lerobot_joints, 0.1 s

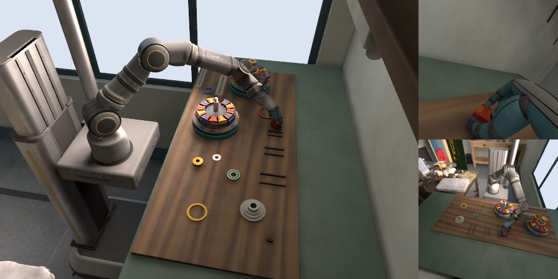R joints -41 43 -14 74 -54 55 123, 626 173 46, 42 -2 -90, 51 -82 26, 17, tips 13 19 104, 13 61 105, 5 36 61. Torso joints 446. Base. Camera 545 -699 765, -13 71 -69, 98 18 0
{"j1.pos": -40.6, "j2.pos": 42.7, "j3.pos": -14.4, "j4.pos": 74.1, "j5.pos": -53.7, "j6.pos": 54.8, "j7.pos": 122.8, "grip.pos": 21, "thumb_x.pos": 13.1, "thumb_y.pos": 18.8, "thumb_z.pos": 104.1, "index_x.pos": 13.0, "index_y.pos": 60.6, "index_z.pos": 105.2, "middle_x.pos": 4.9, "middle_y.pos": 36.2, "middle_z.pos": 61.4, "t1.pos": 446.2, "forward.pos": 0.0, "left.pos": 0.0, "turn_left.pos": 0.0}

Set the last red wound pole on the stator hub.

{"j1.pos": -40.5, "j2.pos": 42.4, "j3.pos": -14.4, "j4.pos": 74.3, "j5.pos": -53.6, "j6.pos": 54.9, "j7.pos": 122.6, "grip.pos": 1, "thumb_x.pos": 14.1, "thumb_y.pos": 34.1, "thumb_z.pos": 101.1, "index_x.pos": 15.0, "index_y.pos": 43.6, "index_z.pos": 101.2, "middle_x.pos": 5.4, "middle_y.pos": 36.2, "middle_z.pos": 57.2, "t1.pos": 446.0, "forward.pos": 0.0, "left.pos": -0.1, "turn_left.pos": 0.0}
